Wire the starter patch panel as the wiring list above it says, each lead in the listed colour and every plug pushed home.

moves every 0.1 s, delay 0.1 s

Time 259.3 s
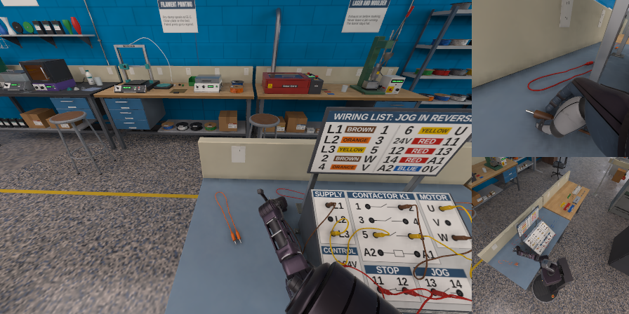C536 R545666389482579559593495535009t516524605i513554606m506537563r492534556l482533550e544628288 E457535

Ri501493500
Rt496506499i500493499
Rt496502499i500492499
Rt497511496i501488495m500500499r500500499l501500499
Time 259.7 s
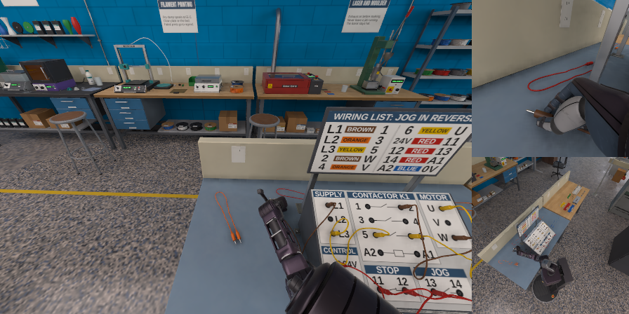C536 R545666389483579559593494535004t516527605i513549607m506537563r492534556l482533550e544628288 E457535

R499505499t499520493i504480491m500500497r500500497l501500498
Rt500526489i505475487
Rm500500497l501500498
Rt500524490m500500497r500500498l501500498
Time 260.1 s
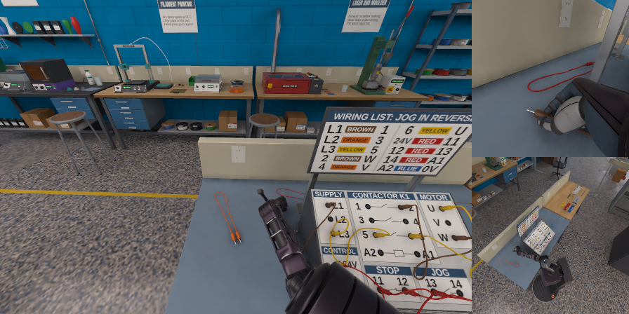C536 R545666389483579559593494535001t516528605i513548606m506537560r492534553l482533548e544628288 E457535

Rr500500498
Rm500500497r500500498l500500498
hold
R498502499m500500497r500500498l500500498
R498489496499497500500t500523491i505477489r500500498
R498474494499493499500e520498492
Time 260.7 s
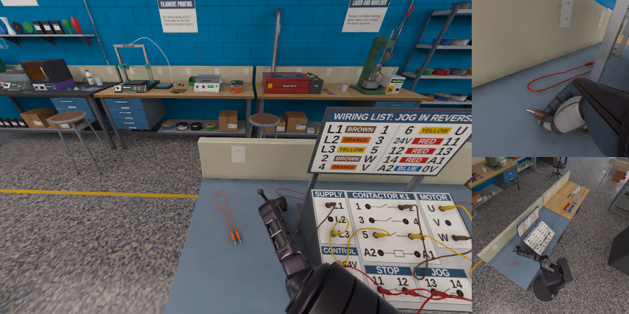C536 R545666388483579558593494535001t516528605i513548606m506537555r492533550l482533545e544628288 E457535

R499458491501488498500t500519492i504481491m500501498r500501498l500501499e532494490
R499454487501483498500t500521491i504479490
R499452485501480498500t500522491i504478490l500501499
R498453486501479497500r500501499l500501499
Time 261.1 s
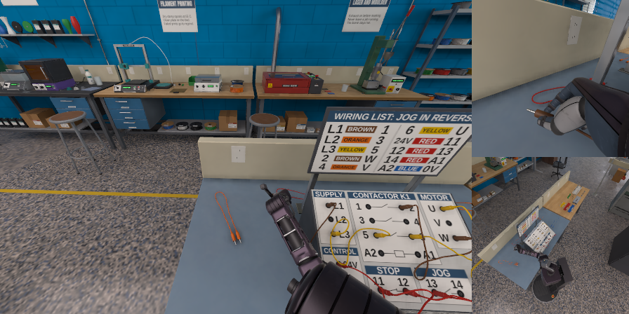C536 R544650384474580555585492552002t516529604i513548606m506538553r492534548l482534544e554626284 E457535

R497453486501479497500
R497454485501480497500e541474496
R497454485501480497500e541470497
R497454485501480498500t501521491r499501499
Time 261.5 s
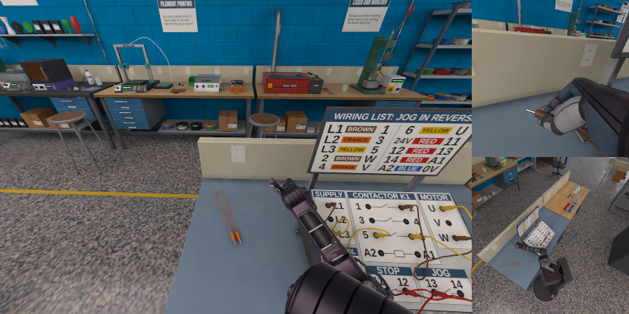C536 R543631378463580547566488574002t516529604i514548606m506538553r492535547l482535543e571618280 E457535

R496453485501479498500
R496453484501480497500
R496454484501480497500
R497455484501480497500
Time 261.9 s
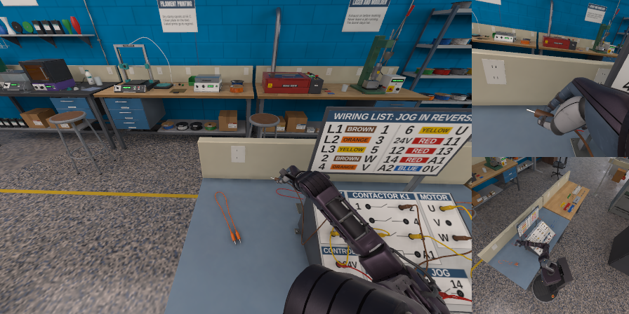C536 R542612371454581536543484589002t516529604i514548606m506538553r491536547l482535543e584606280 E457535

R499455484501480498500
R500454483501480498500
R503456482501480497500
R506458480501480496500e510480500
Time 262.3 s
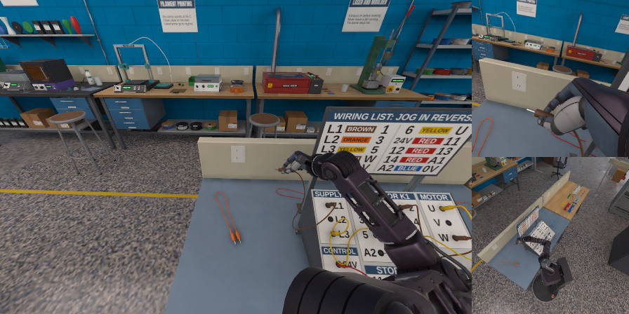C536 R542594364449583524515482597002t516529604i514548606m506538553r491536547l482535543e591596280 E457535

R510463480503484493500e508484498
R512468480506489489500
R515476481508493486500
R518482482509496484500e508492486
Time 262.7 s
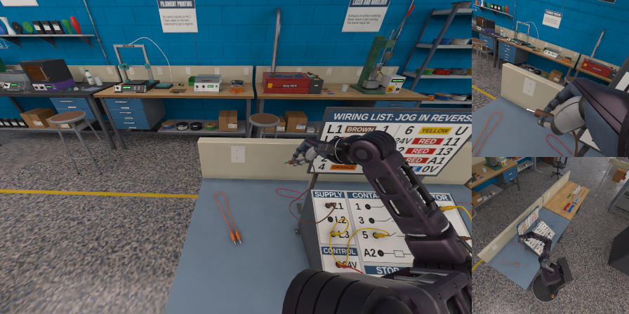C536 R547580356455587519493475597002t516529604i514548606m506538553r491536547l482535543e595589279 E457535

R521488484510497483500e510490478
R522493484510497483500t501517493i503480491e507494477
R524498485510496483500t500511497i501486495l500501500e503503475
R525503486510497483500t500509498i501488496
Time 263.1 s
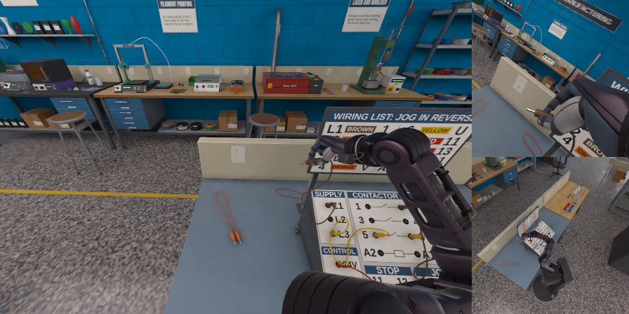C536 R557576350475592530482465592002t516529604i514548606m506538553r491536547l482535543e598586272 E457535

R525507488511497483500t500510497i502489496
R525509489511497483500e494518476
R524512490510496483500e492520477
R524514491510497483500
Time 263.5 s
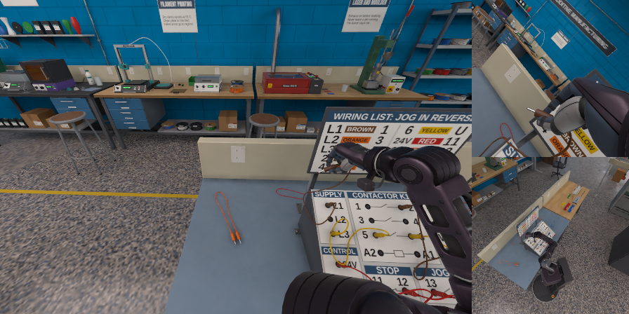C536 R569578346495590544468457584003t516528605i513548606m506538553r491536547l481536543e597591261 E457535

R524515492510497483500
R524515492510497482500
R523516493510497482500e484522480
R523517493510497483500e481523481
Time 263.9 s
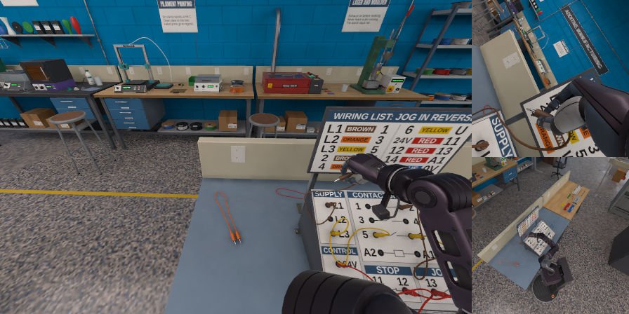C536 R580584343514581557454455576003t516528605i513548606m506538553r491536547l481536543e593598251 E457535

R523518494510497483500e482519481
R524518493510497483500e484515480
R524518493510497482500
R524518494510497482500
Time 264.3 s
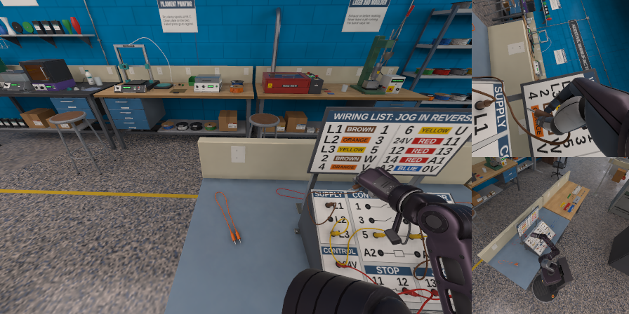C536 R591591341528567569440456567003t516528605i513548606m506538553r491536547l481536543e586607242 E457535

R523519495510496482500
R522520496511496483500
R523521496511497483500
R522522497511497482500
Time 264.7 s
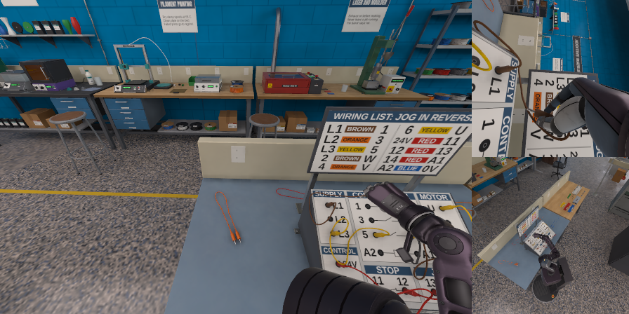C536 R601599339538547580427462557003t516528605i513548606m506538553r491536547l481536543e579612238 E457535

R521522499510497482500
R519524501510497483500
R516525504508498486500
R511524506506498489500
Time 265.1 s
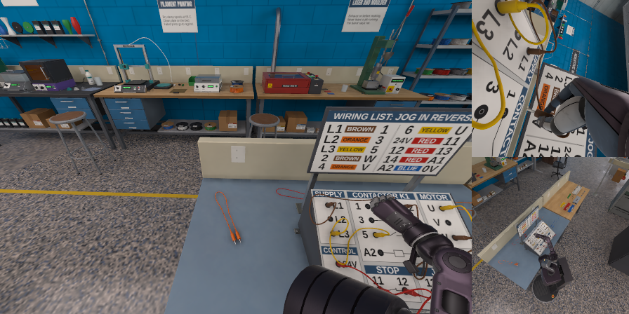C536 R610608339543526587417472549003t516528605i513548606m506538553r491536547l481536543e572619241 E457535

R505515505503499493500
hold
hold
hold
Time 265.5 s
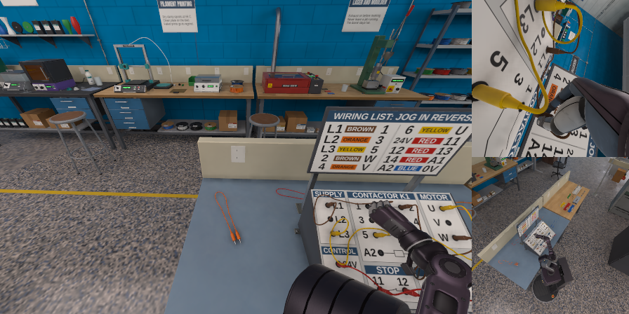C536 R613613341543518588415477547003t516528605i513548606m506538553r491536547l481536543e569622246 E457535

hold
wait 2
R497499501
hold
R498500500
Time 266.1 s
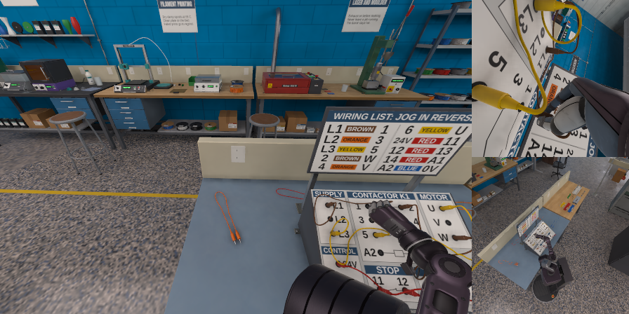C536 R612613341544519588415477547003t516528605i513548606m506538553r491536547l481536543e569622246 E457535

hold
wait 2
R499500502
R499501504
R499501504
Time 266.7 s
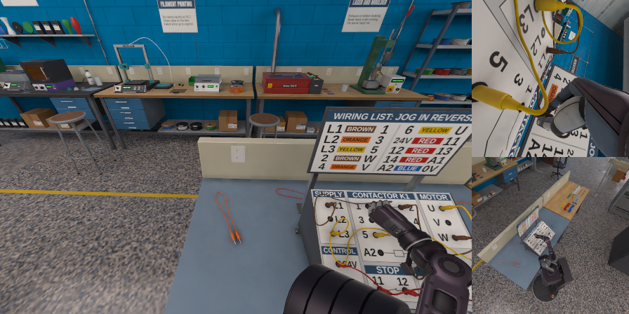C536 R613613341544519588415477547003t516528605i513548606m506538553r491536547l481536543e569622246 E457535

R499502502
R498503502
R498504503
R498505503
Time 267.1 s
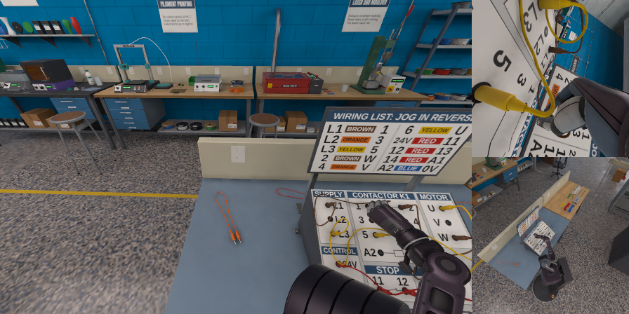C536 R613614343544519588415477547003t516528605i513548606m506538553r491536547l481536543e569623247 E457535

R499505503
hold
hold
R498500500
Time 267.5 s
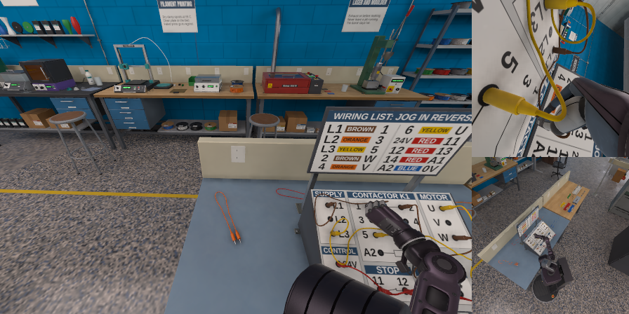C536 R613616343544519588415477547003t516528605i513548606m506538553r491536547l481536543e569623248 E457535

hold
hold
hold
R498501501
R498502502
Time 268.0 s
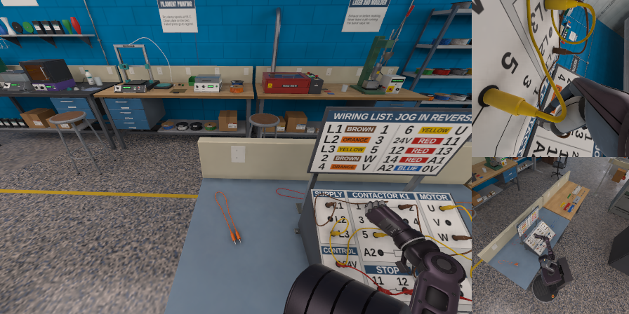C536 R613616343544519588415477547003t516528605i513548606m506538553r491536547l481536543e569623248 E457535

R498504502
R498504503t500512496i502488496
R499505503t501514495i502486495
R499504503t502516495i503484494
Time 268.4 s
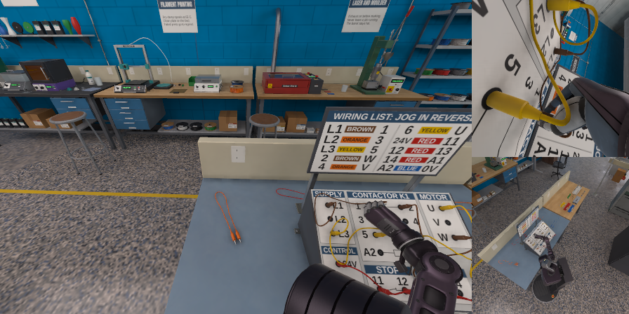C536 R613617344544518588415477547003t515528605i513548606m506538553r491536547l481536543e569624249 E457535

R499502502t502518493i504482492
Rt502519493i504480491
Rt502521491i504478490
hold
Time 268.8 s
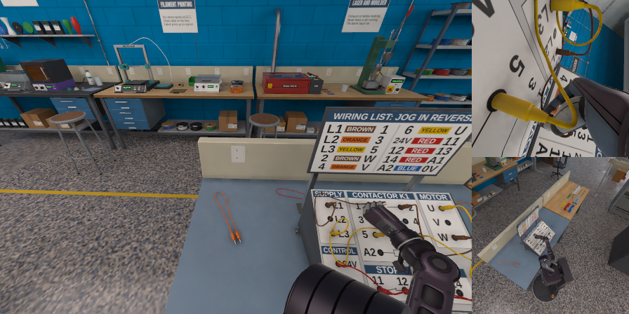C536 R613618345544518588415477547002t515528605i513548606m506538553r491536547l481536543e568624250 E457535

hold
R499500501t501511497i501488496
R498499500t500499500i499500500
R498498499t500497500i500502500
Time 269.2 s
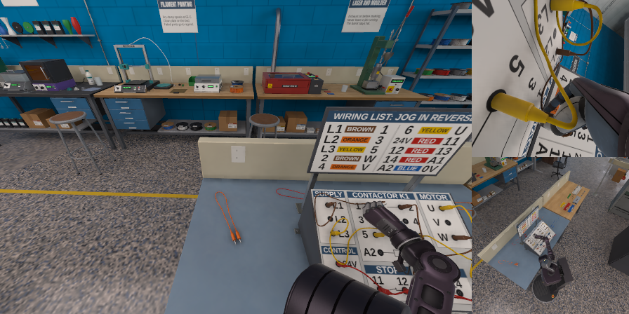C536 R613618345544518588415477547002t515529604i513548606m506538553r491536547l481536543e568624250 E457535

R499497498499500501500t500496500i500503500
R499492496494498504500t499491500i499511499m500500502r500500501l500500501
R500486494488496508500i499510499m500500503r500498505l501498504
R501484493485494510500t498496500i499506499m500499504r500499504l500499503
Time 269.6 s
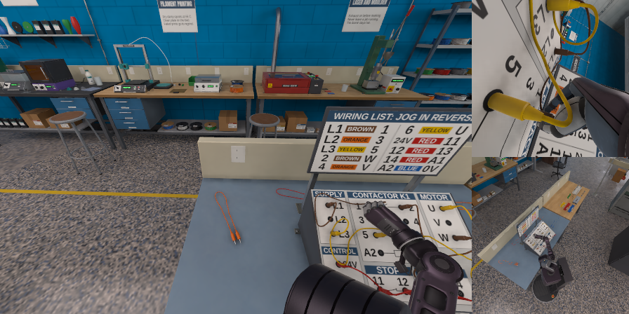C536 R613617343542523588415477547010t515523605i513553606m506538553r491536547l481536543e570622247 E457535

R502486493485494511500t499500500i500501500m500499506r500498504l501498504
R503491495485494511500t499501500m500499506r500499504l500500502
R504495497485494510500r500500504
R505497498485494510500l500500501
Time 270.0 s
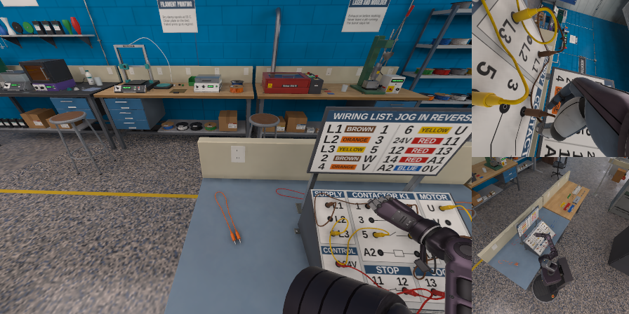C536 R613612341530546583415474545016t513519605i512559605m506537560r491533552l482533547e581612245 E457535

R505499498485494511500m499500501l500500501
R505500499485494510500r500500501
R505500500487495509500
R503502500492497505500m500500501l501500501
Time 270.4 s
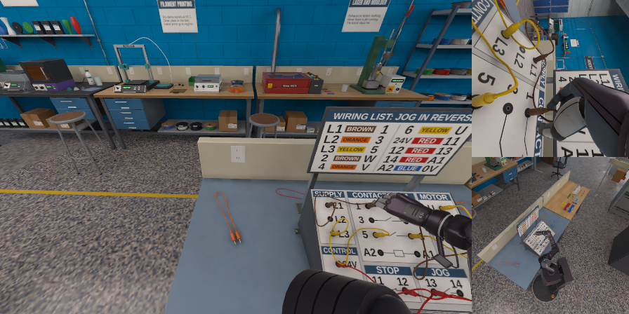C536 R616613340515566573415471544016t513520605i513559606m505536562r491534555l481534549e590602248 E457535

R501503501497499502500
R499506503
R499509505l500499501
R499512507
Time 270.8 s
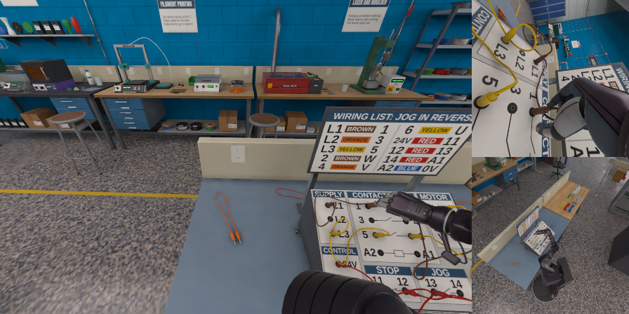C536 R617614340510572568415470544016t513520605i513560606m505536562r491534556l482534549e593599251 E457535

R499515508i500498500
R500513508
Ri501497500
R500505504m500501500
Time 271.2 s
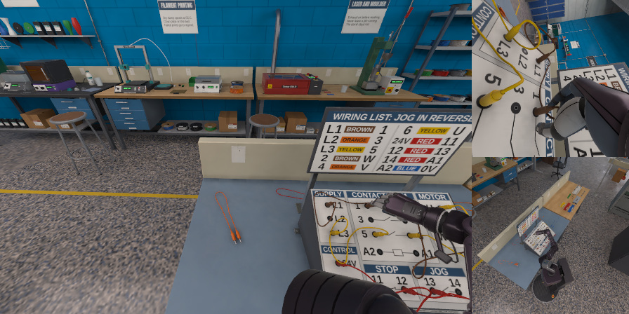C536 R617616343509571570415469543016t513520605i512561605m505536562r491534556l482533550e593600255 E457535

R500501502i501496500
R499499501
R497497500i501496500
R492495502i501496500m500500501
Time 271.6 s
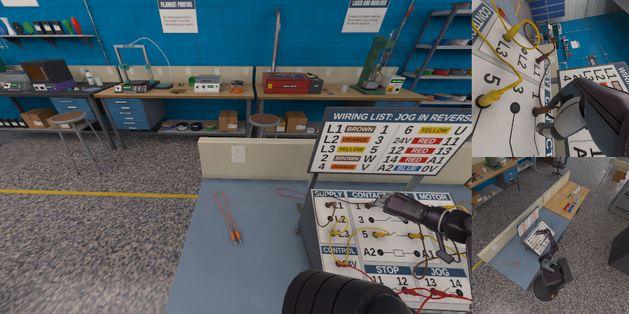C536 R617616342509572569415469543016t513520605i512560605m505537562r491534556l482533550e593600253 E457535

R488494504
R490496503
R495498501i500502500
R498499500i499502500
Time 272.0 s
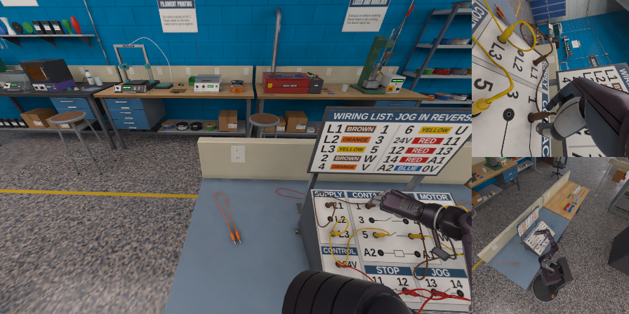C536 R613614342510572568415470544014t513520605i513556605m505537563r491534556l482533550e592600251 E457535

Ri499502500
hold
R495493496
R490482488499499499500
R479474480497496499500e504488479
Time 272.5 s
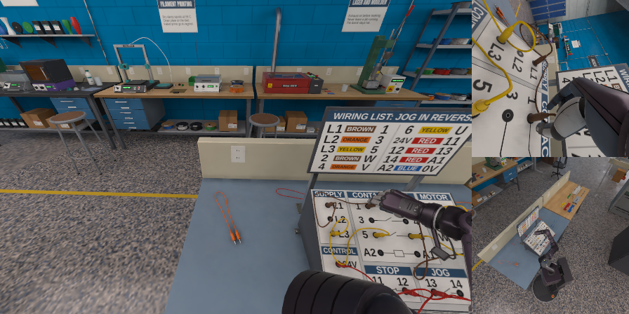C536 R613613342510572568415470544015t513520605i513558605m505537563r491534556l482533550e592600251 E457535

R466474475495492498500e503486475
R455478476494490497500e502487476
R449484478493489497500
R446490481493489497500
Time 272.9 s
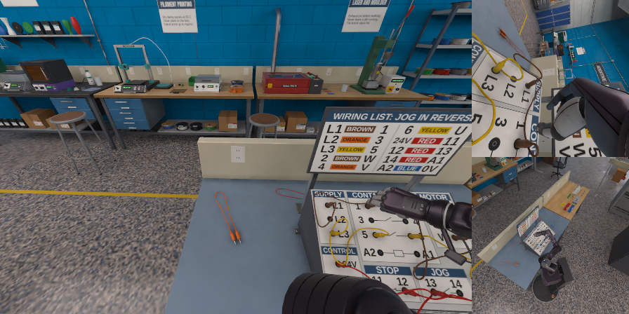C536 R601604333507576565411475538015t513520605i513558605m505537563r491534556l482533550e593595241 E457535

R444494483493488497500
R443499486493488497500
R442504490492488498500
R441509495492489498500
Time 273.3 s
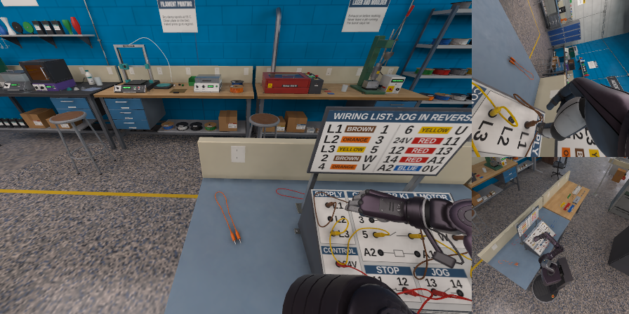C536 R580601325501582558405483526015t513520605i513558605m505537563r491534556l482533550e593592236 E457535

R443515501493489497500
R445520506493489497500e502510529
R447525511493488497500e501514538
R451527515493489497500
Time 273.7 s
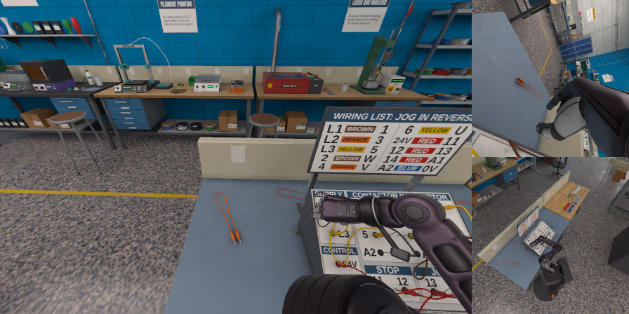C536 R557607324497587549401490512015t513520605i513558605m505537563r491534556l482533550e595593242 E457535

R453530518493489497500
R455533520493489497500
R458535522493489497500
R460535523493489497500
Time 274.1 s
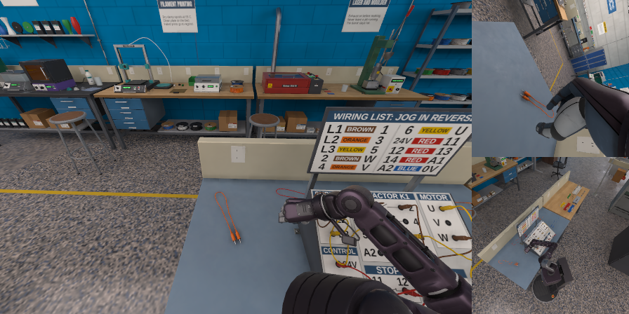C536 R538620330494592539400494498015t513520605i513558605m505537563r491534556l482533550e595595261 E457535

R460537524493489497500
R461538524493489497500
R462539523493489498500
R464540522494489498500
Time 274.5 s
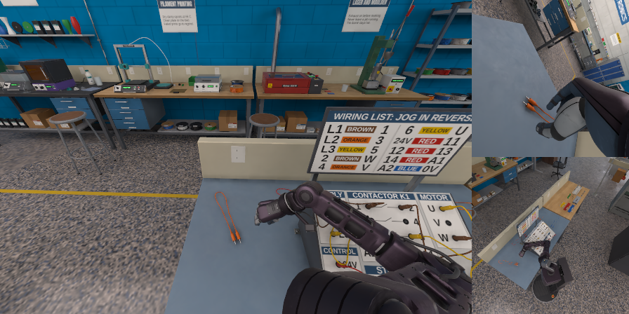C536 R522635339493596528402498483015t513520605i513558605m505537563r491534556l482533550e590595283 E457535

R468540521494490497500
R474538517495491497500
R482533512497494498500
R489524506498496499500
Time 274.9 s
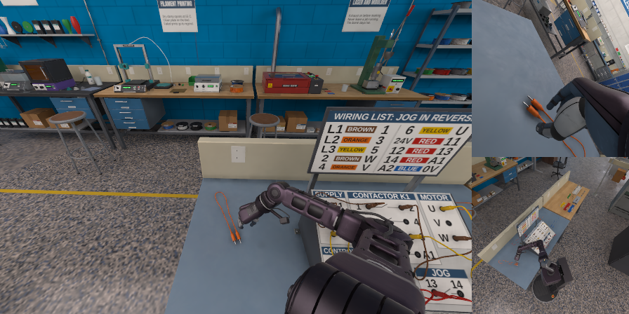C536 R510651346494598518405500469015t513520605i513558605m505537563r491534556l482533550e578596301 E457535

R495512502
hold
R499500499
hold
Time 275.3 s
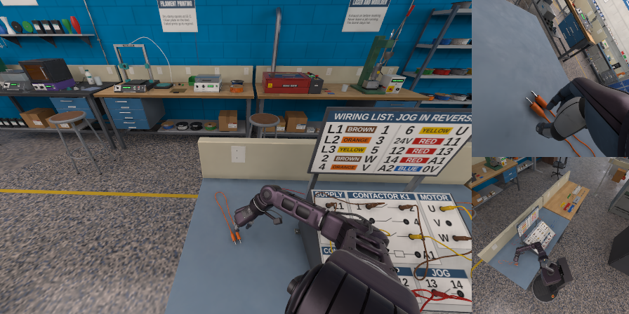C536 R507658348495599516406500465015t513520605i513558605m505537563r491534556l482533550e573601304 E457535

hold
hold
R500499499
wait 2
R500500499
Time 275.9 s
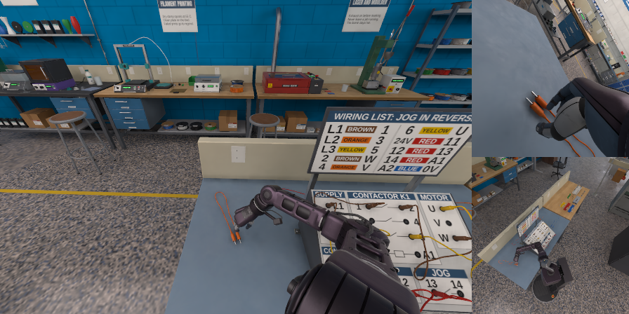C536 R507658348494599516406500465015t513520605i513558605m505537563r491534556l482533550e573601303 E457535

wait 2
R493506497500500502500t499502500i500498500
R487512495499500504500i500499500
R487515495499500504500t500506499i501494499m500500499r500500499l501500499
R491515497499500503500t500502500i500499500r501500500l501500500
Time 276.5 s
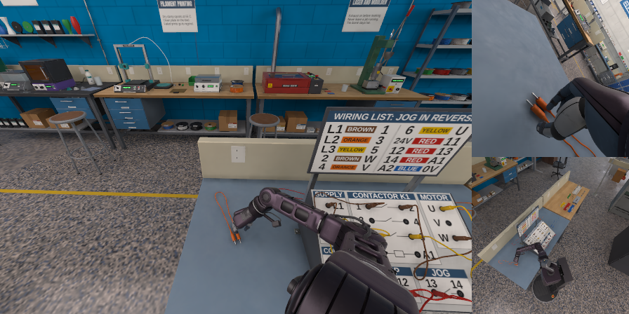C536 R505660347492598516406498465014t512521605i513557605m505537563r491534556l482533550e571603303 E457535

R496515498r501500500
R498513498t500499500r500500501
R499508499m500500501r499500500
Rt500504500i500495500
